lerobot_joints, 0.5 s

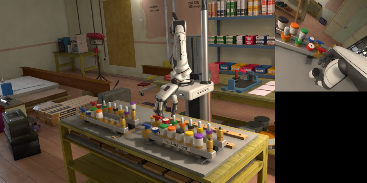R joints -40 32 97 -63 51 81, 623 339 101, -1 -1 -100, 94 -34 0, 48, tips 21 32 176, 34 101 178, 9 101 178, -14 57 94, -30 55 85. Torso joints 535. Base. Camera 1916 1473 742, -66 -70 -27, -71 70 -8
{"j1.pos": -40.3, "j2.pos": 31.6, "j3.pos": 96.6, "j4.pos": -62.7, "j5.pos": 51.0, "j6.pos": 81.1, "grip.pos": 35, "thumb_x.pos": 21.2, "thumb_y.pos": 31.8, "thumb_z.pos": 176.4, "index_x.pos": 34.2, "index_y.pos": 100.6, "index_z.pos": 178.3, "middle_x.pos": 8.8, "middle_y.pos": 100.8, "middle_z.pos": 177.9, "ring_x.pos": -13.9, "ring_y.pos": 56.8, "ring_z.pos": 93.7, "little_x.pos": -30.0, "little_y.pos": 55.4, "little_z.pos": 84.6, "t1.pos": 535.4, "forward.pos": 0.0, "left.pos": 0.0, "turn_left.pos": 0.0}

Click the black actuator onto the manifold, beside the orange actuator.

{"j1.pos": -40.2, "j2.pos": 32.9, "j3.pos": 98.0, "j4.pos": -64.6, "j5.pos": 48.3, "j6.pos": 84.9, "grip.pos": 35, "thumb_x.pos": 21.3, "thumb_y.pos": 31.7, "thumb_z.pos": 176.4, "index_x.pos": 34.2, "index_y.pos": 100.7, "index_z.pos": 178.2, "middle_x.pos": 8.8, "middle_y.pos": 100.9, "middle_z.pos": 177.9, "ring_x.pos": -14.1, "ring_y.pos": 57.7, "ring_z.pos": 93.0, "little_x.pos": -29.8, "little_y.pos": 55.5, "little_z.pos": 84.3, "t1.pos": 535.3, "forward.pos": 0.0, "left.pos": 0.1, "turn_left.pos": 0.0}
